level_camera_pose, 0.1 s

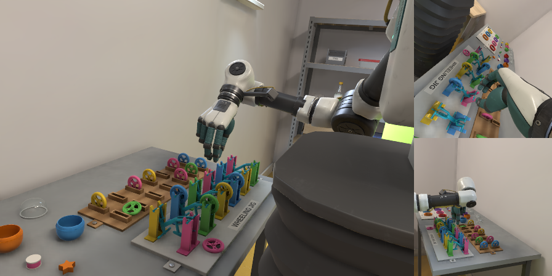R 46 243 745, -8 100 -2, -44 -5 -90, 17, tips 15 30 125, 24 63 125, 7 63 125, -10 41 66, -22 39 59. Base. Camera 359, 3 26 96, 100 -10 0
R512561436492600498456495410017t500500500i500500500m500500500r500500500l500500500 B500500500

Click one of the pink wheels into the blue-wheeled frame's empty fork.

R500564444490599503455498411018
